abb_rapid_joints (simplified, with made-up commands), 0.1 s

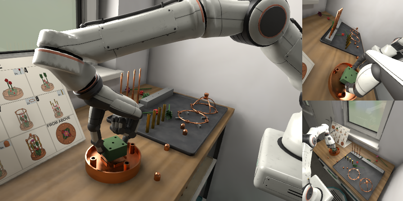R joints -43 54 56 -65 132 106, 552 351 74, 0 -2 -100, -34 -94 1, 32, tips 22 31 176, 22 104 178, 9 64 89, -14 61 79, -31 60 73. Torso joints 466. Base. Camera 232 758 412, 44 -82 -36, -86 -50 11
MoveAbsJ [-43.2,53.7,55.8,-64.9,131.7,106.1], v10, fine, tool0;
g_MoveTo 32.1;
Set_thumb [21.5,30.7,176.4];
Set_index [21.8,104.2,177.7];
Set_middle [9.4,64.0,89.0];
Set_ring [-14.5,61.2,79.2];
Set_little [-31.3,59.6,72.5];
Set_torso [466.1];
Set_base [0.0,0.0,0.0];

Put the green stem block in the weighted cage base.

MoveAbsJ [-43.2,53.4,56.2,-64.5,131.1,106.3], v20, fine, tool0;
g_MoveTo 17.0;
Set_thumb [22.6,48.3,173.5];
Set_index [23.5,87.2,174.6];
Set_middle [9.5,64.0,88.9];
Set_ring [-14.8,61.7,78.8];
Set_little [-30.7,59.5,72.6];
Set_base [0.0,0.1,0.0];
